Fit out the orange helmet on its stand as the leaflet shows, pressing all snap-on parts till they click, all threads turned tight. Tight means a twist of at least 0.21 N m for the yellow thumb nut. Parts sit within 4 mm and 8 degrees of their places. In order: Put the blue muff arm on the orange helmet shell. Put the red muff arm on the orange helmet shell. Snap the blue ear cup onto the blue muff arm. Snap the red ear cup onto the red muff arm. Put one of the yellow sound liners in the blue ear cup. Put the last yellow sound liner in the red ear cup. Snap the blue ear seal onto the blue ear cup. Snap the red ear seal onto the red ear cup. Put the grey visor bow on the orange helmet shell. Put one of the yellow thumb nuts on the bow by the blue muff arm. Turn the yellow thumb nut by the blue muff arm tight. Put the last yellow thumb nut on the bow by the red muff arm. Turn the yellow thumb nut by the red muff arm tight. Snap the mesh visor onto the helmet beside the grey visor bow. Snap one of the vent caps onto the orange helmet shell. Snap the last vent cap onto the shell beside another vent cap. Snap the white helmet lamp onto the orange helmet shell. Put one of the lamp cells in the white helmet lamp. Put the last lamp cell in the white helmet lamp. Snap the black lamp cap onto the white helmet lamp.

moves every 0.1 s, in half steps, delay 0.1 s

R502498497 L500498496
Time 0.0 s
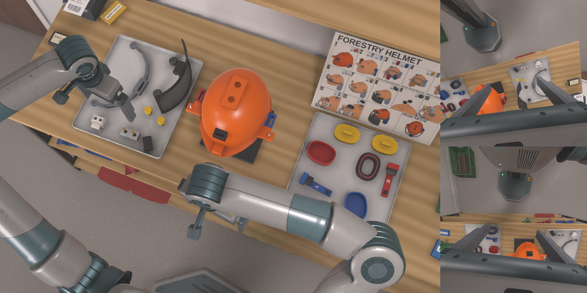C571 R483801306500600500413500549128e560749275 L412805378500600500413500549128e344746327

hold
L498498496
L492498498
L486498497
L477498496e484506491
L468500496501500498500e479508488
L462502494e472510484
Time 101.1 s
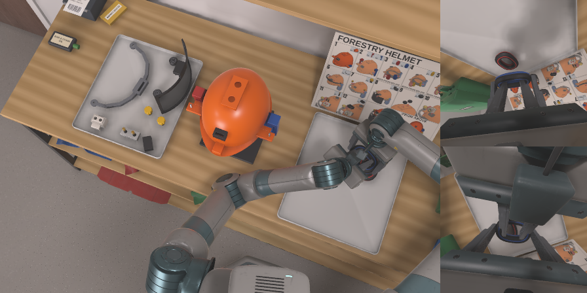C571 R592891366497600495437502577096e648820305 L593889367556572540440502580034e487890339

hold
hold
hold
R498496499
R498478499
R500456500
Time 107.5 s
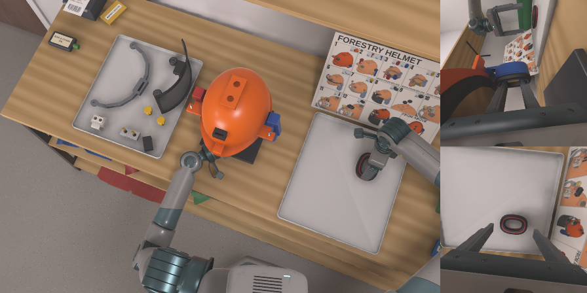C571 R601902367500600500543500590111e652824300 L515892397589485543517599500035e422916291

L520486488496502491500
L520488488
L522492489
L523492488
L526492487
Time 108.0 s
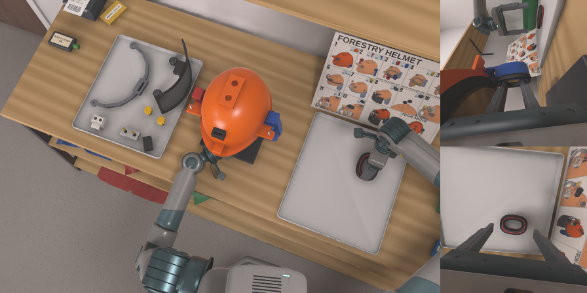C571 R600902368500600500543500590111e652824300 L516891397588482544521598498035e424916290

hold
hold
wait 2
L514496492
L502498497
L497502498503502506500
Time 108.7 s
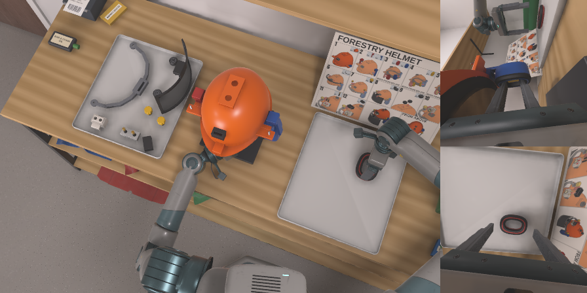C571 R601902368500600500543500590111e652824299 L516891397588482544521598498035e425916290

L496508500505502512500
L493514501507502516500
L492518502506502517500
L495512502506502515500
hold
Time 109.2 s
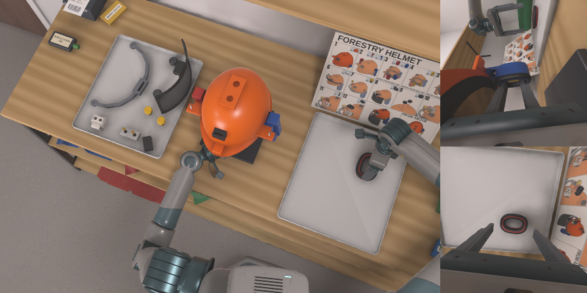C571 R601902367500600500543500590111e652824299 L515892397590488543513599501035e420915292

L499502497
hold
hold
L501498498500500500495
hold
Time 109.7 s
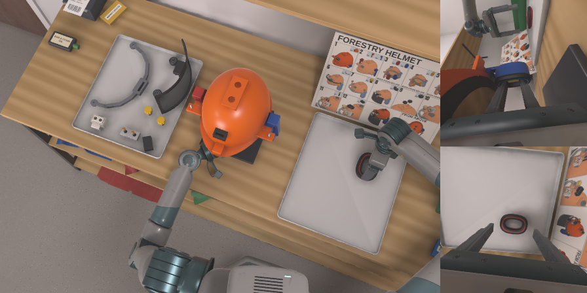C571 R601902367500600500543500590111e652824300 L514893397590490542510599502032e419914292

L501498498500500500490
hold
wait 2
R499534497500498500500
R499566497500496500500
R499586497
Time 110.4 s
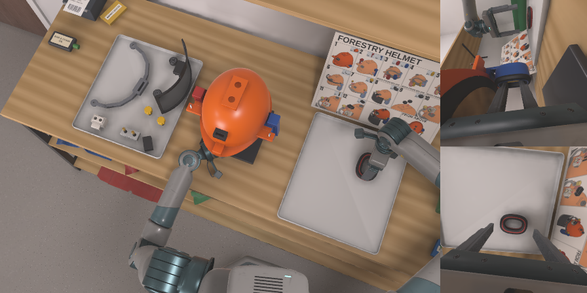C571 R601904367500600500542500591111e652826300 L514893397590490542510599502031e419914292

R501580498
R501556498
R499534497
hold
hold
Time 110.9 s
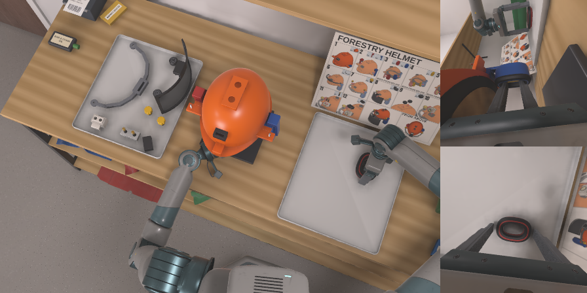C571 R601916367500600500541501591111e650832300 L514893397590490542510599502031e419914292

hold
R500498500501500498482
hold
hold
hold
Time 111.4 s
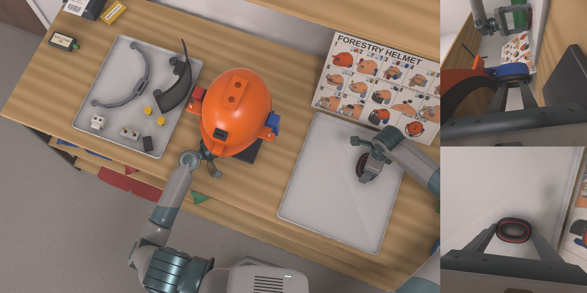C571 R601917367500600500541500591096e650833300 L514893397590490542510599502031e419914292

R499498497
R499498497500500500496
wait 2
R499476497 L484498505
R497454498502502501500 L469500510
R481434505508516502500 L460500505
R459428511514530503500 L460502493
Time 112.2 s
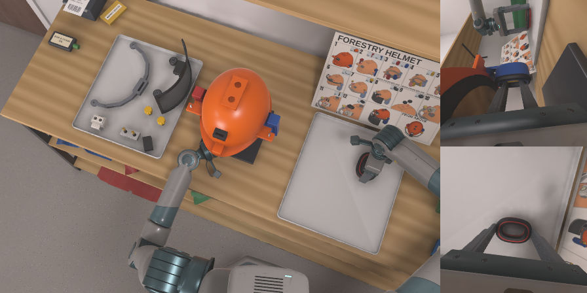C571 R601913367500600501542499591096e651830299 L512893398590490542510600502031e418914293

R425424522520546505500 L459504475
R395420531524556507500e480476532 L457506458
R373424534528564511500 L455504442
R361432534531570515500 L461504427501502498509
R364446529533578523500 L495506415502506504500
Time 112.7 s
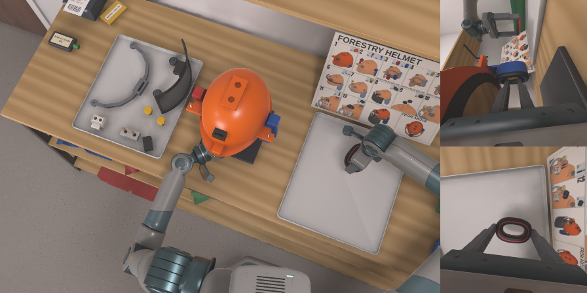C571 R585899372499599515569490572096e647826305 L505894392590491543510600502022e412914284

R372464524533582530500 L531518400504512509500
R375480514534586538500 L565528381505520516500
R374488503532586541500 L588532364507526520494
R372494490527580541500 L600530352511528522500
R374496479521566537500 L606524349512530523500
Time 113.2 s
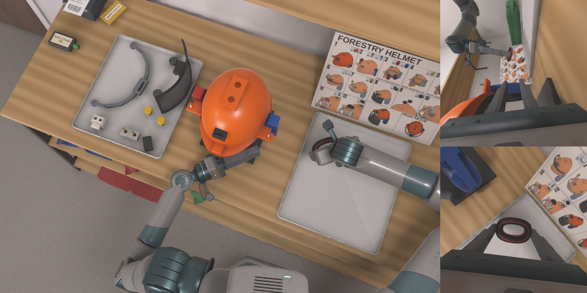C571 R560893375494592538598498522096e638836312 L514898371594497533502600504026e409913275

R385496472515546527500 L611516349515532522500
R404498471e436532540 L614508351519532520500e527508501
R435498477 L619502354521532519500e545516505
R464498487 L622496358524532518500e565522507
R486498492499500502500 L628488363529532518500e583528515
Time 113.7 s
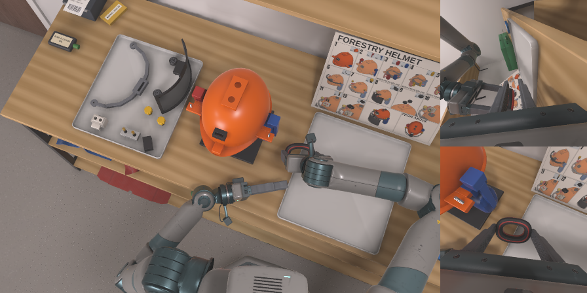C571 R540893371492588547599511497096e627843319 L537901343599508514490598516026e414915274

L633484371535530520500e604532520
L638482382542528524500e628534522
L642486394549524528500
L639492417555514536500
L631502443560502543500
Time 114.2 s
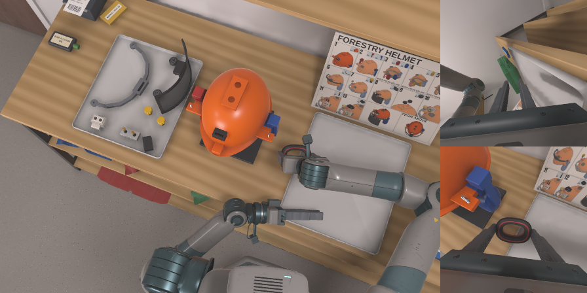C571 R539893371491588547599512497096e627842319 L564899320598522499480588543026e438921277

L604512483561486551500
L571520521557470553500
L529522558551456552500
L493518581546444549500
L460512595541438546500e581488466
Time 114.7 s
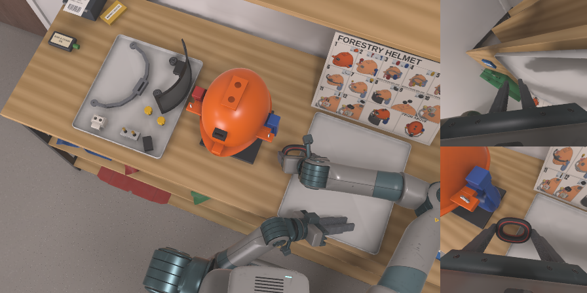C571 R540893370491588547599512497096e627842319 L580902320583549525448555565026e467921272

L437504604540432543500e556490495
L415492610540430539500e533494535
L400480611542428535500e523496541
L387468611544430532500e518496533
L381456605548432529500e517496523
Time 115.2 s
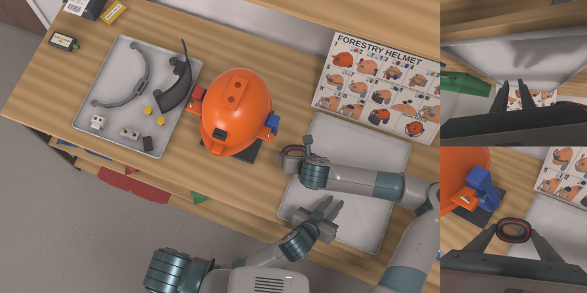C571 R540893371491588547599512497096e627842319 L567902340547555569412521543026e474920274

L379444597549436528500e511496525
L383436590550440526500e508498527
L398434575546450524500e508498518
L415440560539460520500
L443458539529474514500
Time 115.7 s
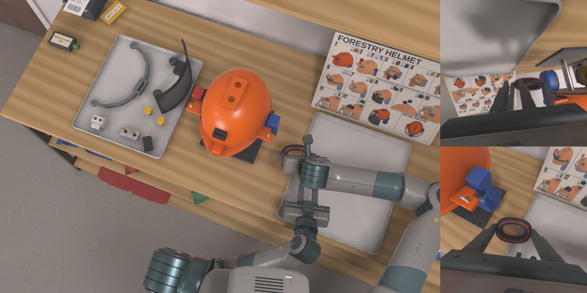C571 R540893371491588547599512497096e627842319 L546892358506535594400496508026e476920278

hold
hold
hold
hold
L498498499500498500500
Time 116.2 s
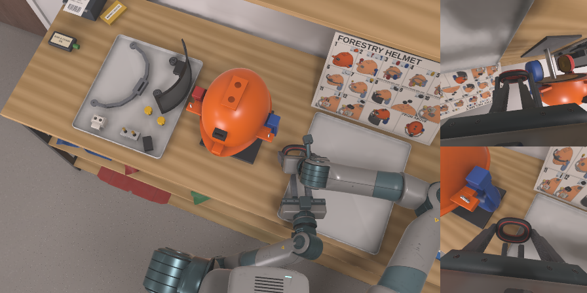C571 R540893370491588547599512497096e627842319 L541888361497525597400491499026e476920279

hold
hold
L495502520498500499500
L494504543
L494508556498500499500
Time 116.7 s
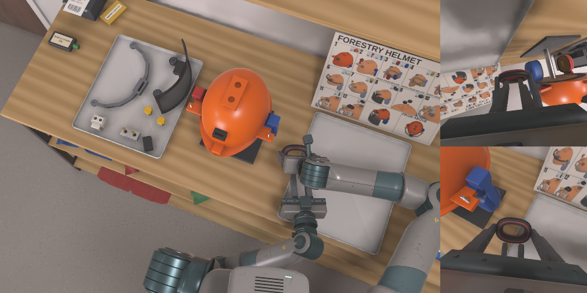C571 R540893370491588547599512497096e627842319 L540888363496526597400491498026e476919281

L495510554
L496508539
hold
hold
L497500501500500500514
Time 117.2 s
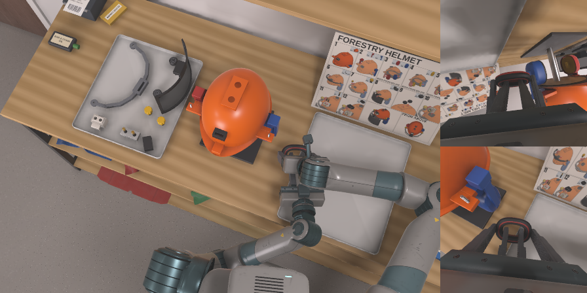C571 R540893371491588547599512497096e627842319 L540890371496527596400491498026e475919285

hold
L497500501
hold
hold
R499498497
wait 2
R499498497501500498515
hold
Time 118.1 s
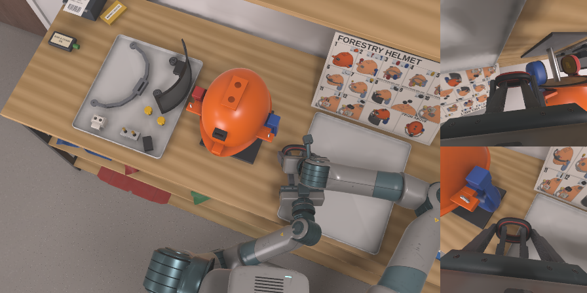C571 R539893371491588547599512498096e627843319 L540890371496527596400491498036e475919285

hold
hold
R499488493
R501470482
R503452474
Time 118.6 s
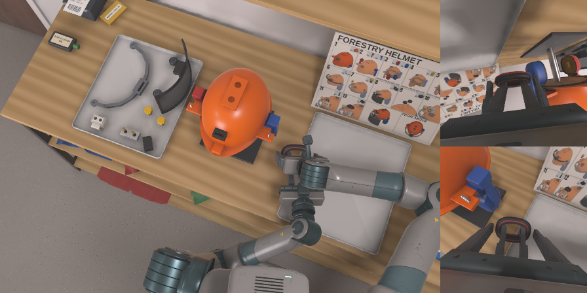C571 R540892370491588547599511498111e627842319 L540890372496527596400491498036e475919285

R504440468
R512436463496500500500
R527436456491502500500 L498498499
R557440445485502498500 L477502496501500510500
R588442433480502498500e575446448 L436508491504500530500e447508509
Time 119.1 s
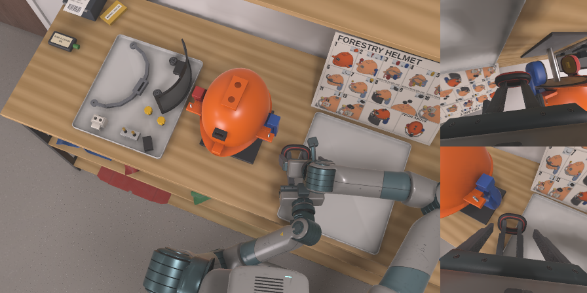C571 R544880362492589544599511497111e631835318 L539890372496526596400490498036e475919285

R617448424476502498500e596446423 L392516487506498554500e409512511
R633458419473502499500e608450402 L354520491506494575500e379510514
R642474415471502498500 L334526501505492588500e363506519
R647492415470502497500 L325528513505490593500e353498525
R648514413466500495500 L324528527502490593500e345488530
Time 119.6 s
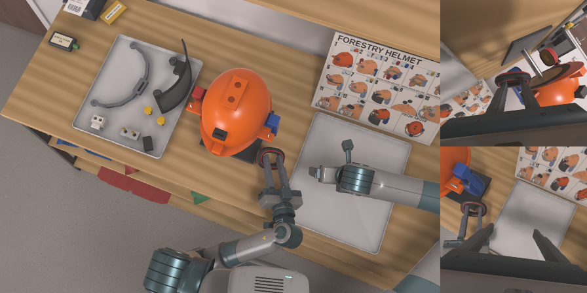C571 R569874348493595529599509494111e651826300 L514895370483519597415447495035e452921287

R644532411464500494500 L326526540501490592500e341478537
R642546408466498495500 L329518555501490592500e342466544
R635558404469498494500 L334508567501492592500e343454554
R630562401473498494500 L347492579501492592500e357444562
R624566398476498493500 L366476590500490594500e379440572
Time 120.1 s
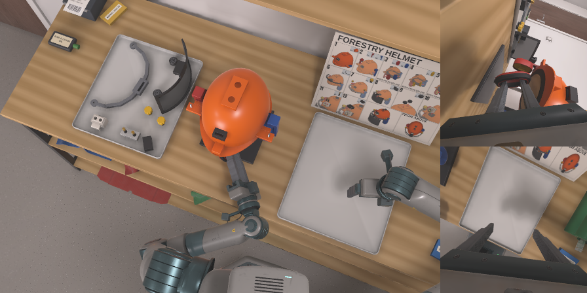C571 R597882331497600508600504494111e666827275 L481898381471503596463407492035e421914295

R619568399483498493500 L404470597499490582500e423446576
R613568401 L451474599499490564500e471464576
R601562410493500496500 L493484595498492540500e513480570
R585552422 L520492591e538490563
R561538440 L532496589
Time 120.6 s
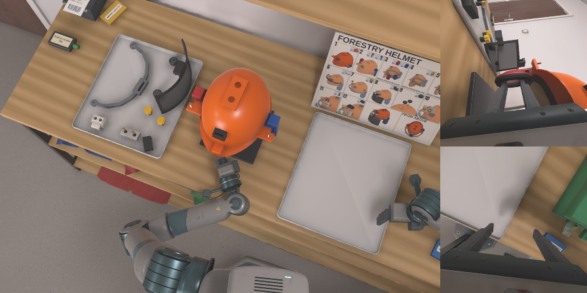C571 R619895313499600500600501494111e673827248 L471894399466491594504400492035e414907309

R536522465 L535500589
L529500574
L519500548
hold
hold
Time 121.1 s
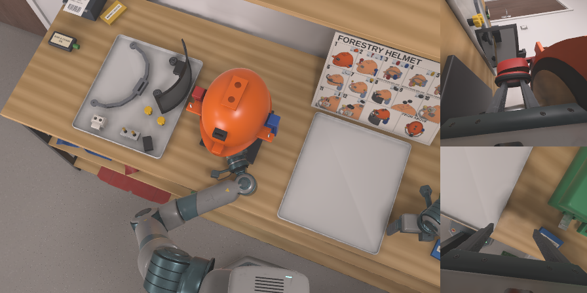C571 R623898309500600500600500494111e674827241 L476894412466491593505400492035e421907316

hold
hold
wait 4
R496496500 L496498500
hold
hold
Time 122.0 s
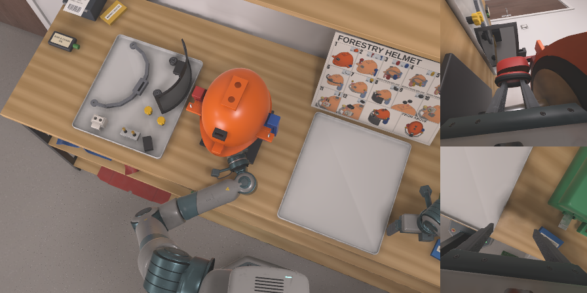C571 R623898309500600500600500494111e674827241 L476894413466491594505400492035e421907316

hold
R498498499
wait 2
L498498499500500500511
L497496501
L496494500
L495492502499500497500
L492492502
L489492503
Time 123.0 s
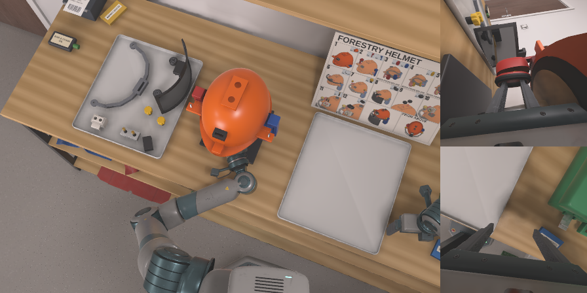C571 R623898309500600500600500494111e674827241 L476894413466492594505400493035e421906316

L486496504
L485498506
L484498505
L484498505501500503500
L484498505
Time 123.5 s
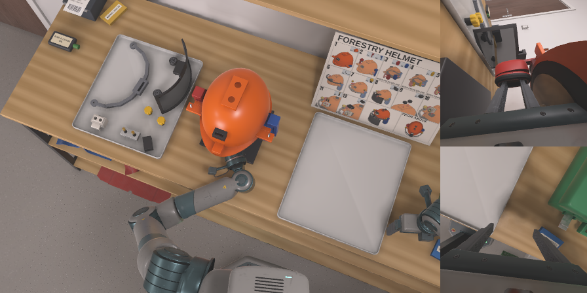C571 R623898309500600500600500494111e674827241 L474893414466492594504400493035e419906316

L484500505502500505500
L483500506
L483498506502500504500
L483498506502500504500
L483496506503500506500
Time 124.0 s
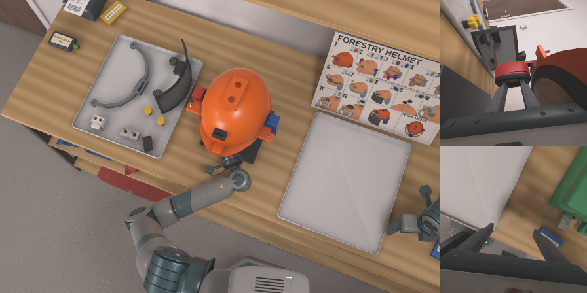C571 R623898309500600500600500494111e674827241 L471893415467490594507401492035e416905316

L483492506503500506500e482488511
L482488508502500508500
L481486510502500508500
L479486509504500509500
L478486511
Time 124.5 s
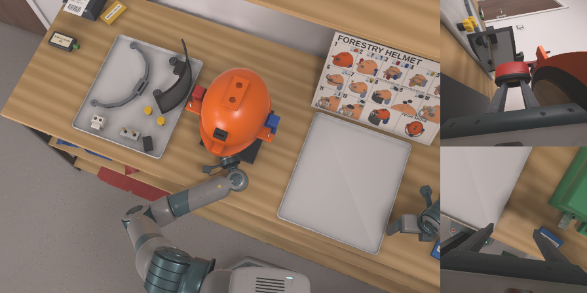C571 R623898309500600500600500494111e674827241 L470892415468487594512401490035e414903318

L478490511502498505500
L477490512
L474490513502498501500
L474490513
hold
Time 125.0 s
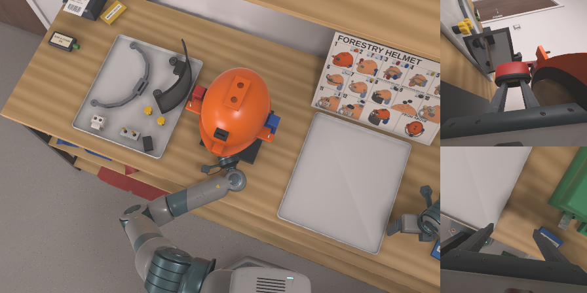C571 R624898309500600500600500494111e674827242 L470891415469485594515402489035e412903318

hold
hold
hold
hold
L487496507
L498498503
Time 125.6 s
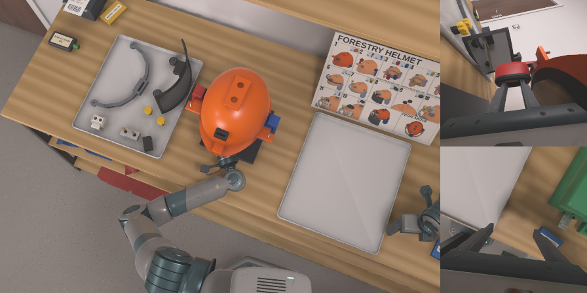C571 R624898309500600500600500494111e674827242 L469891415469484594515402488035e412902318

L502502501498496492500
L505508498495498488500
L506512497493498484500
L506516497492498482500
L505512496
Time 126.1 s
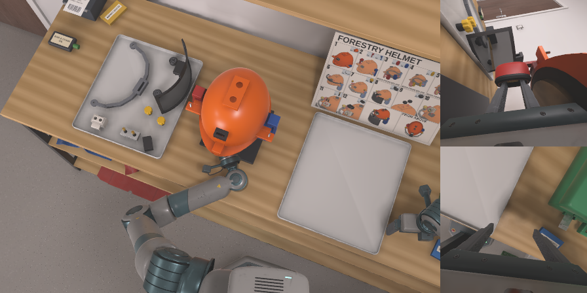C571 R623898310500600500600500494111e674827242 L471892415467489594508401491035e415904317

hold
hold
L496500500498500499500
hold
L497500501498500499494
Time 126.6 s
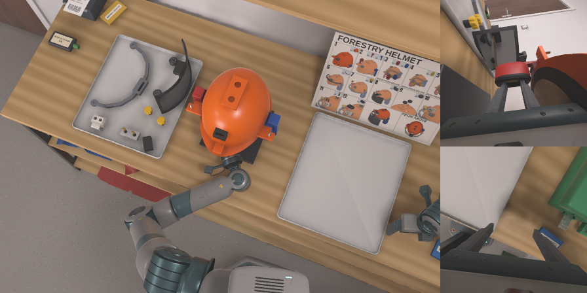C571 R623898309500600500600500494111e674827241 L471893415467492594504400493035e417905317

hold
hold
L498498499500500500490
hold
hold
L512502491
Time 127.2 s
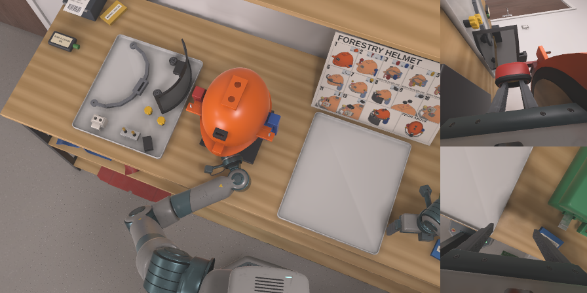C571 R623898309500600500600500494111e674827241 L472893415467492594504400493031e417905317

L525506484
L528508475
L523508467
L511510456e501508482
L500508443e486508476
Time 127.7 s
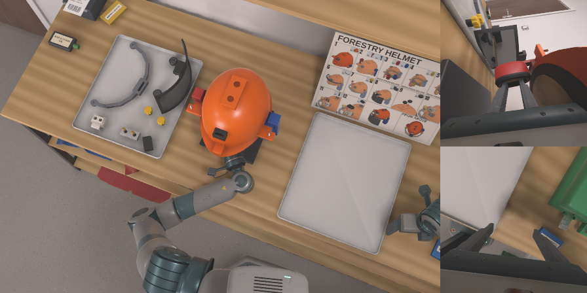C571 R623898310500600500600500494111e674827242 L474894412466492594503400493031e419907315

L488506431e475506467
L474502428501500503510e463504463
L453504441494504515500
L429510455485510531500
L398520472470518552500
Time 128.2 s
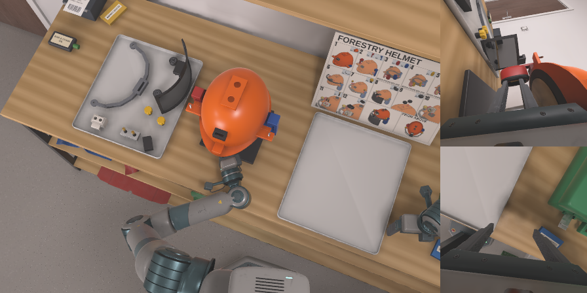C571 R623898309500600500600500494111e674827241 L469895400469493595510401496031e410906309

L371528484457520568500e318384493
L351532496447518578500e312352507
L339534505441514579500e329332518
L334532517434508575500
L335526528432502567500
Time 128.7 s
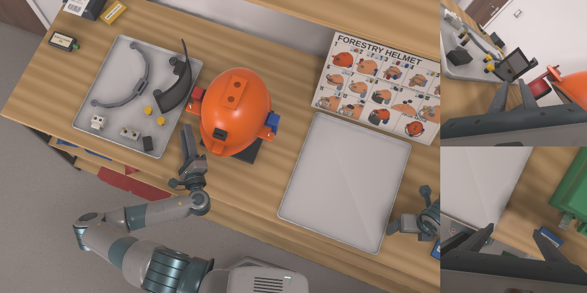C571 R623898309500600500600500494111e674827241 L442902399479514597555420524031e376879309

L342514539429496556500
L355502549426492546500
L382486558426492529500
L414470559427496516500
L449452549427506503500
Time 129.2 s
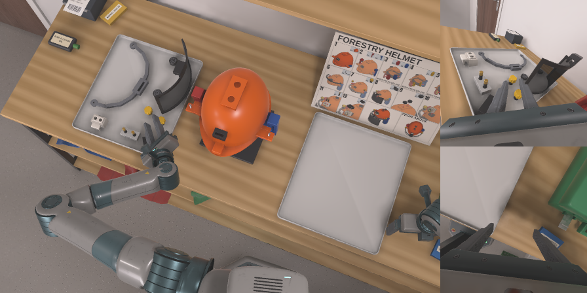C571 R623898310500600500600500494111e674827241 L415902409467550580573459555031e363851317

L477434533428516494500
L496424502427524486500
L509420473427528479500
L519428442428520469500
L529438420429504460500
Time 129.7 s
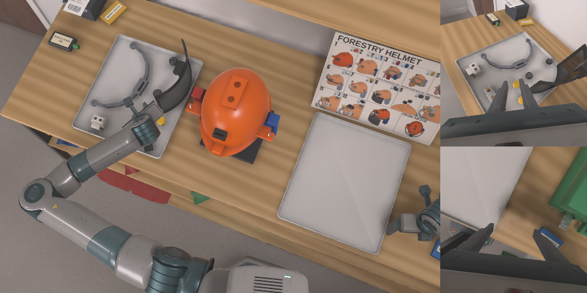C571 R623898310500600500600500494111e674827241 L413890410481584551578482560031e360834321

L543448412430478458500
L554454416430458461500
L560456430437446469500e558540576
L554458445447446479500e558522576
L539468464464460491500e542510556
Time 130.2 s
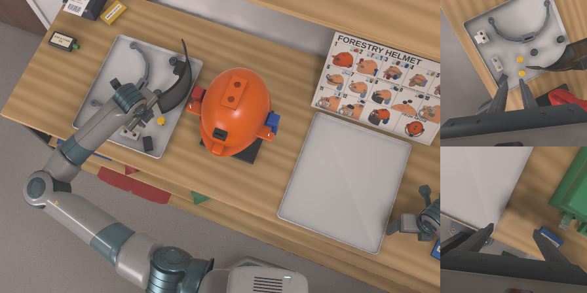C571 R623898310500600500600500494111e674827241 L422880396499600509558493581031e366835330

L522480478
hold
hold
hold
L501500498500498500500
hold
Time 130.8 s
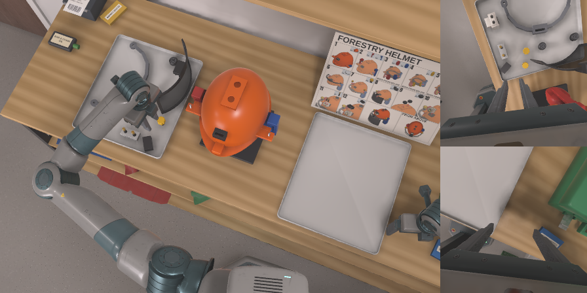C571 R623898309500600500600500494111e674827241 L425878394500600500549500587031e369835334

hold
L499498497
B500506500
B501517500
B502530500
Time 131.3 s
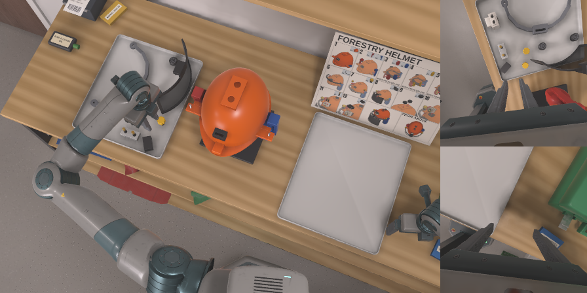C571 R622898310500600500600500494111e671827242 L424878394499600500549500587031e366835335

B503542500
B503552500
B504559500
B504564500
B504566500
